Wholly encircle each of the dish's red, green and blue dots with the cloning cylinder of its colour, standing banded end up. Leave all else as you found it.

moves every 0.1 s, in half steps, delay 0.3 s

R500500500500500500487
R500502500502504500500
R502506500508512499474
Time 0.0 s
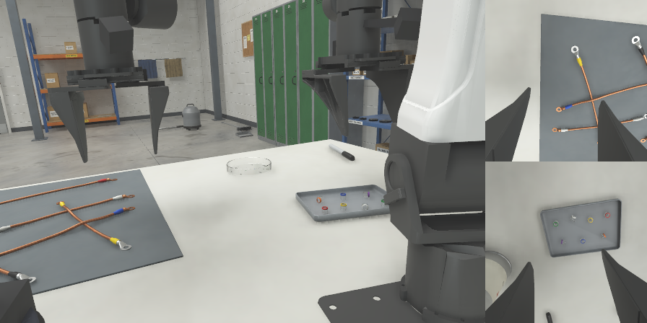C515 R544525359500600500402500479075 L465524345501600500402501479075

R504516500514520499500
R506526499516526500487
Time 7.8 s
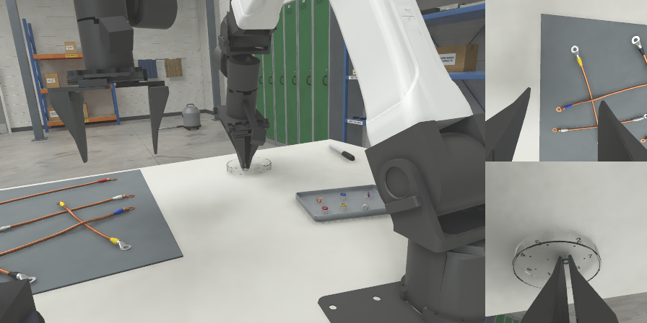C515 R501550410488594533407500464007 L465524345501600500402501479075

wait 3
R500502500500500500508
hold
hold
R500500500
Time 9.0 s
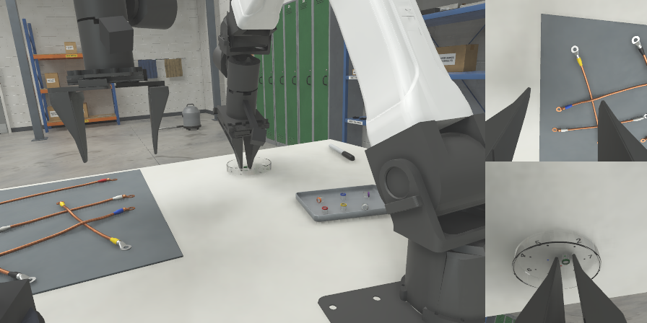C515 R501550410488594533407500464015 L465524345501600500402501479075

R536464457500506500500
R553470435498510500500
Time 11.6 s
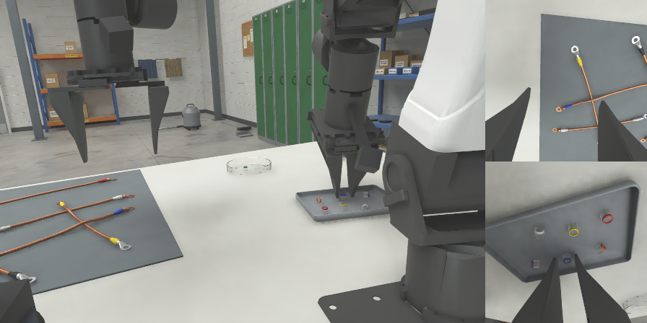C515 R537549366498594534400500493019 L465524345501600500402501479075

R500500502500500500488
hold
hold
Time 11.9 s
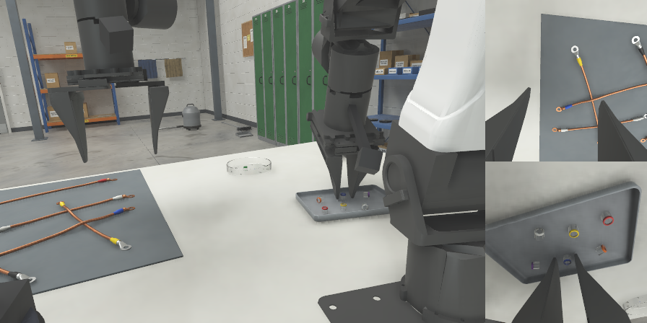C515 R537549366498594534400500493019 L465524345501600500402501479075

hold
R500498502500500500497
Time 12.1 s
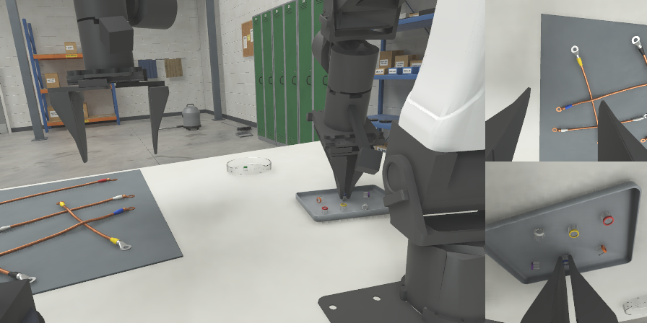C515 R537549366498594534400500493007 L465524345501600500402501479075

R500492502
R500482500
R498474500
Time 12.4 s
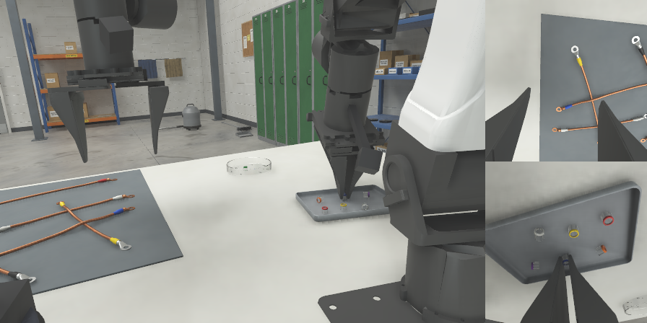C515 R537549366498594534400500493007 L465524345501600500402501479075

R498468498
R500476498
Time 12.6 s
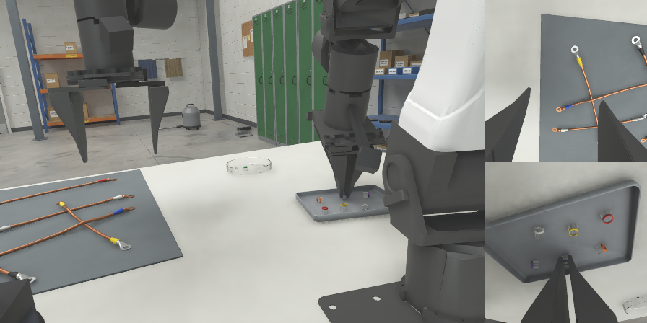C515 R537549366498594534400500493007 L465524345501600500402501479075

hold
hold
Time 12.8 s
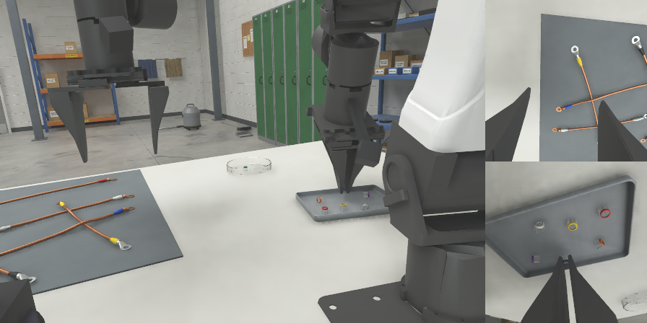C515 R537547366498594534400500493007 L465524345501600500402501479075

hold
R491490513502498500500
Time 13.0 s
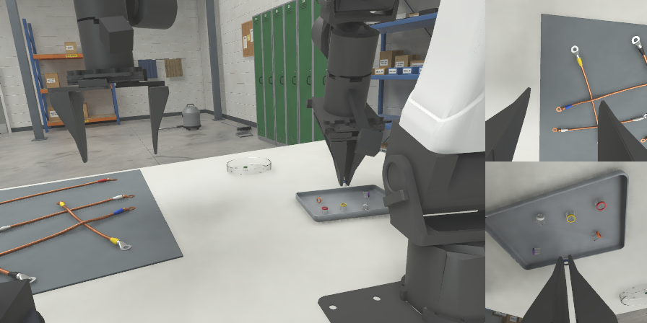C515 R537544366498594534400500493007 L465524345501600500402501479075

R481482528502494500500
R467478553500492500500
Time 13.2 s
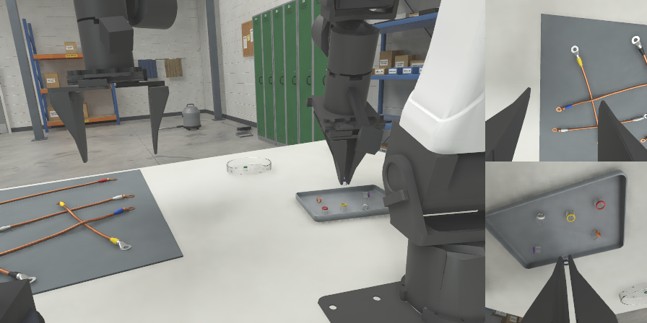C515 R537544366498594533400500493007 L465524345501600500402501479075

R455480572498490500500
R445484587500488500500
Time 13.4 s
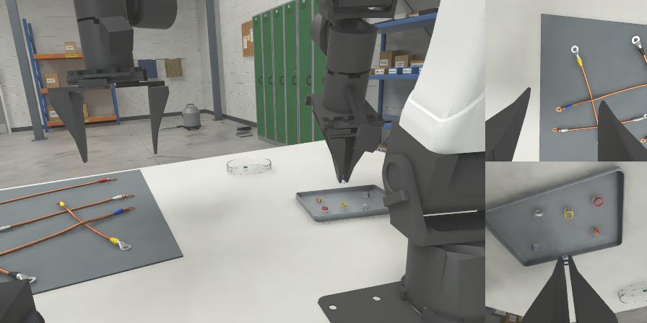C515 R536543367497594534400500492007 L465524345501600500402501479075

R441490593500488500500
R436496596498486500500
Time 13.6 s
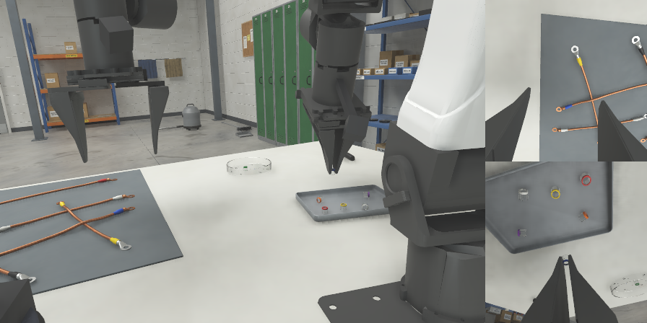C515 R533541373496594534401500489007 L465524345501600500402501479075

R430502600498486500500
R430508600500486500500
